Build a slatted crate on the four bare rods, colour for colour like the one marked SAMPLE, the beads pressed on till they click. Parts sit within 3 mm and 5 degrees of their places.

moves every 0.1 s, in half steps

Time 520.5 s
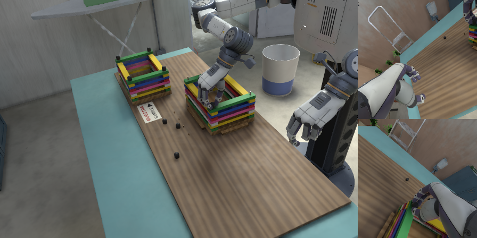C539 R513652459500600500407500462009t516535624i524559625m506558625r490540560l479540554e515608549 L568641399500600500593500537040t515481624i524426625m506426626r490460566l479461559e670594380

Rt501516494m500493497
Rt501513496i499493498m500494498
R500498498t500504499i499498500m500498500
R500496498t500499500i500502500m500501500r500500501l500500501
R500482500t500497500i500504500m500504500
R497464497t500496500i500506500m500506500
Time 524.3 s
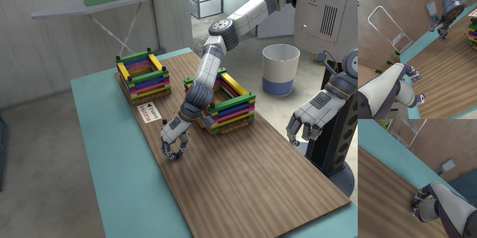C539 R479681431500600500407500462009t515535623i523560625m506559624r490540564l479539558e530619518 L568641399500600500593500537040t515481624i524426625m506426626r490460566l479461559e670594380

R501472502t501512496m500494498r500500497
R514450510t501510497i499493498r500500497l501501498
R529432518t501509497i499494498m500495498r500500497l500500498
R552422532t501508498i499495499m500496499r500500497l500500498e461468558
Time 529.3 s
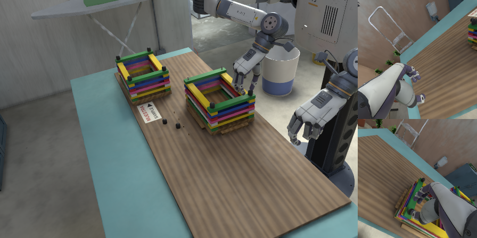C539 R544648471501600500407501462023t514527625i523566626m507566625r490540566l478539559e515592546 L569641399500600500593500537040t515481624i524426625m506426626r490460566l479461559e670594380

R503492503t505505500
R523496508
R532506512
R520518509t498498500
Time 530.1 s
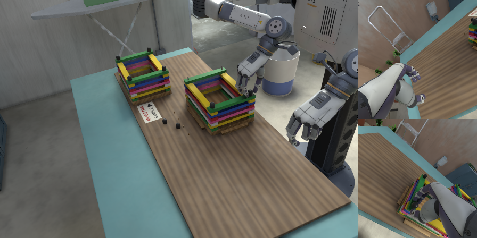C539 R548652473500600500407500462020t515530625i523565626m507565625r490540566l478539559e515594543 L568641399500600500593500537040t515481624i524426625m506426626r490460566l479461559e670594380

R500500500i500494500m500495500
Rt500504499i500497499m500499500
Rt501511496i499495498m499496498r500501498l501500499
Rt502514495i499494497m499495497r500500497l501500497
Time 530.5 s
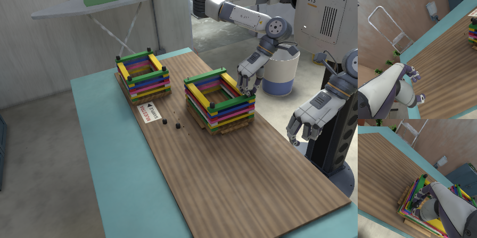C539 R548652473500600500407500462011t515534624i523560625m506561625r490540566l478539559e515594543 L568641399500600500593500537040t515481624i524426625m506426626r490460566l479461559e670594380

R500498500t501512496i499494498
R500496500t501514495i499493497m500495498r500500497
R498496500t502518494i499490497m500494498r500500497l501501498
R498498500t502518493m500493497l501501498
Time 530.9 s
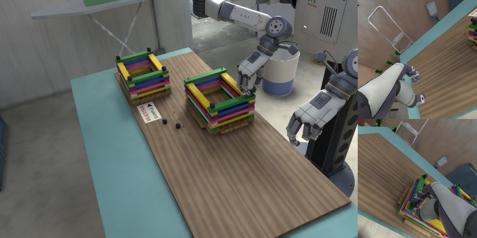C539 R548652473500600500407500462008t515536624i524559625m506559624r490540562l479539556e515594543 L569641399500600500593500537040t515481624i524426625m506426626r490460566l479461559e670594380

Rr500500497l500501498
Rm500494498l500500498
Rt502515495i498492497m500496498r500501497l500500498
Rt502513496i498493498m500496499l500501498
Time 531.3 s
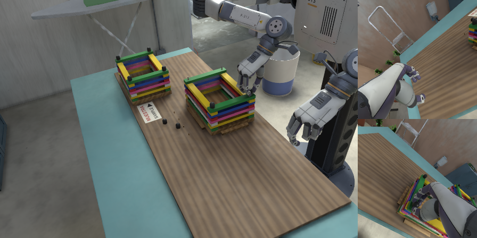C539 R548652473500600500407500462008t515536624i525559625m506559624r490540559l479540553e515594543 L569641399500600500593500537040t515481624i524426625m506426626r490460566l479461559e670594380

R498502500t502512496i498494498m500497499r500501498
R500506500t501509497i498495498m500498499
R500508500t500503499i500498499m500499499r500500501l500499500
Rt500499500i501501500m500501500l500499501
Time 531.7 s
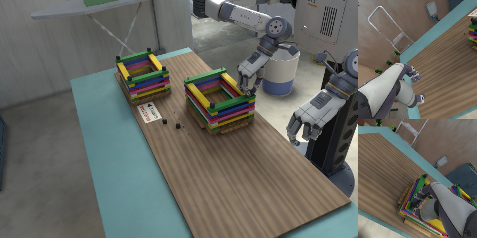C539 R548652473500600500407500462009t515535624i524559625m506559624r490541557l479541552e515594543 L569641399500600500593500537040t515481624i524426625m506426626r490460566l479461559e670594380

R498498500t500497500i501503500m500503500
R500492500t500496500i500505500m500505500
R500492500
Rt501500500i499500500m500502501r500499508l501499507
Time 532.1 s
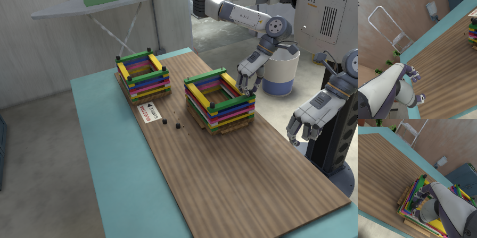C539 R548651473500600500407500462017t514531624i525564625m506563624r490541559l478540553e515594543 L569641399500600500593500537040t515481624i524426625m506426626r490460566l479461559e670594380

Rt501509498i499495499m500497500r500499507l501499506
R500504500t501502500i499497500m500497501l500499505
Rt501506498i499498499m500498499l500500501
Rt502516494i499493497m500494497r500501498l500501498
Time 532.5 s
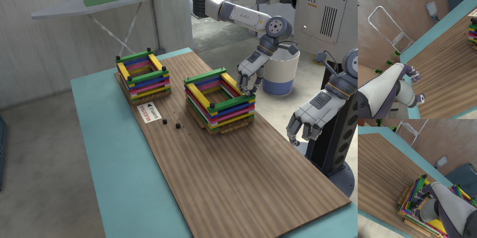C539 R548652473500600500407500462012t515534624i524561625m506561625r490540565l479539559e515594543 L569641399500600500593500537040t515481624i524426625m506426626r490460566l479461559e670594380

Rt503525490i498489496m500490495r500500497l501500497
R500498500t503525490i498489496l501500497
R498486500t503525489i498488496r500500497l501500498
R498472500t502524490m499490496r500500497l500500498
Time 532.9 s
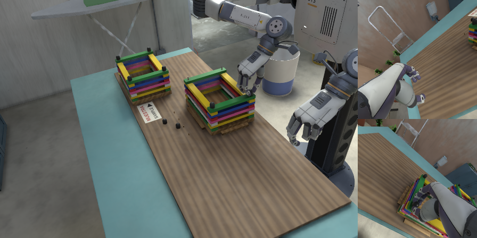C539 R548651473500600500407500462008t516537623i523560624m506560624r491540562l479539556e515594543 L569641399500600500593500537040t515481624i524426625m506426626r490460566l479461559e670594380

R498464500t502521491i498489496m499491496l500500498
R498466500t501517494i498490497m500492497r499500497l500500498e502474500
R500480500t501513496i498492498m500494498l500501498
Rt501510496i499494498m500495498r500501497l500501498
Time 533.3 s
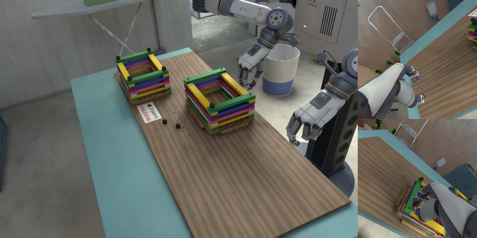C539 R547645473500600500407500462008t515538623i524561625m506560624r490540559l479540553e515589544 L568641399500600500593500537040t515481624i524426625m506426626r490460566l479461559e670594380

Rt501508497i499495498m500497498r500501498
R500500500t500505498i499496499m501498499l500501499
Rt500504499r500501499l500501499
R502506500t501508497i499494498m500496498
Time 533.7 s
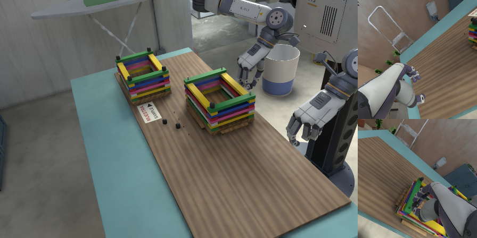C539 R548645473500600500407500462009t515536623i524561625m506561624r490541557l478541552e515589544 L568641399500600500593500537040t515481624i524426625m506426626r490460566l479461559e670594380

R502520500t501507498m500497499r500501499l500501499
R502528500t500505499i499496499m500498500r499501499
R500526500t500506498m500498499r499502499
R500520500t501507498
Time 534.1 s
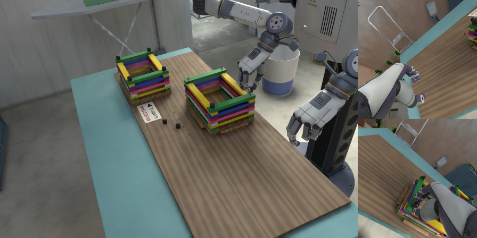C539 R548649473500600500407500462010t515536623i523561625m506561624r490542556l478542551e515592543 L568641399500600500593500537040t515481624i524426625m506426626r490460566l479461559e670594380

R500518500t501506498m500498499
R500514500t500503499i500498499m500499500
R500510500t500499500i500499500m500500501r500499500
R500498500t500497500i500502500m500502500
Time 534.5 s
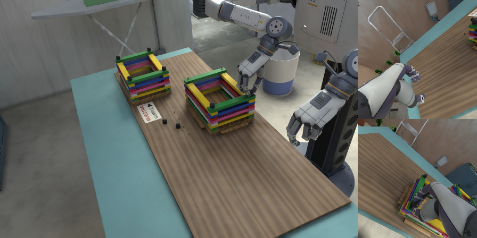C539 R548652473500600500407500462010t515535623i524561625m506561624r490543556l478542551e515594543 L569641399500600500593500537040t515481624i524426625m506426626r490460566l479461559e670594380

R498482500t500497500i500504500m500504500
R487472495m500503500
R472472489t500497500i500502500r500500501l500499501
R468482488r500499502
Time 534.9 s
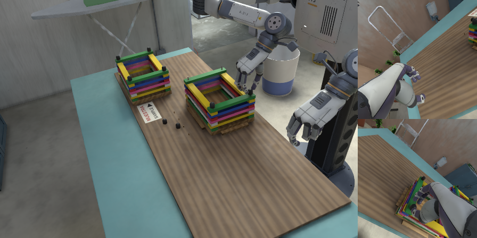C539 R546648472500600500407500462019t514531624i524565625m506564625r490542556l478542551e515592544 L569641399500600500593500537040t515481624i524426625m506426626r490460566l479461559e670594380

R479496493
R492510498r500500502l501500501
R498522500t501502500r500500501l501500501e500506498
R500526500t501503500
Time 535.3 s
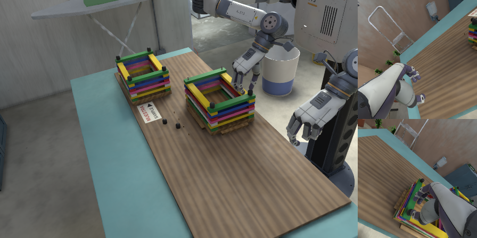C539 R543648471500600500407500462022t514527624i524565625m506564625r490541558l478541552e515592545 L569641399500600500593500537040t515481624i524426625m506426626r490460566l479461559e670594380

R498532500t501504500l500500501
R496532499t502505500
hold
R494532500t503505500
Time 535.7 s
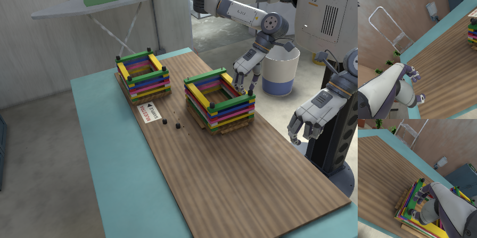C539 R544648471501600499407501462021t512528624i524565625m506564625r490541558l478541553e515592545 L569641399500600500593500537040t515481624i524426625m506426626r490460566l479461559e670594380

Rt504505500
Rt504506500
Rt505506500
R494522500t505507500
R494502500t506507500
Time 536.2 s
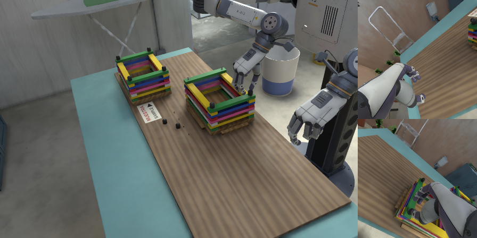C539 R544648471501600500407501462020t513529624i524565625m506564625r490541558l478541553e515592545 L569641399500600500593500537040t515481624i524426625m506426626r490460566l479461559e670594380

R503494503
R520496509
R530504512t503506499
R523518508t499498500r500500502l500500501
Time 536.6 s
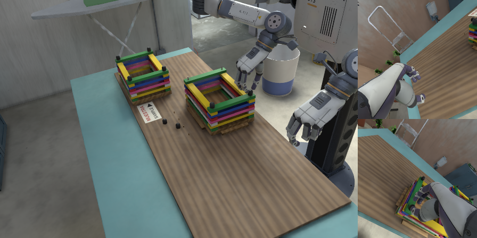C539 R547648472500600500407500462014t518535624i524565625m506564625r490541558l478541553e515592544 L569641399500600500593500537040t515481624i524426625m506426626r490460566l479461559e670594380

R508526502t497495500m500501500r500498503l500500502
R498528500t497494500r500498504l501498503e501508496
R498518500t498502500i500496500m500496500r500499506l501498506
Rm500496500
